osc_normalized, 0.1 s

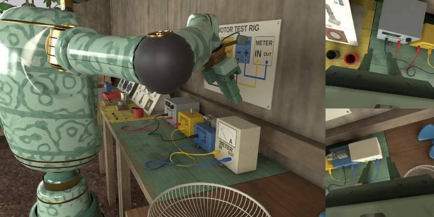R 480 -318 256, 52 -1 -86, -1 -100 0, 34. L 442 295 168, 49 -1 -87, -2 -100 0, 34. Base. Camera 44 -893 406, 35 90 -26, 93 -36 0

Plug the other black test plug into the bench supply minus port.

done
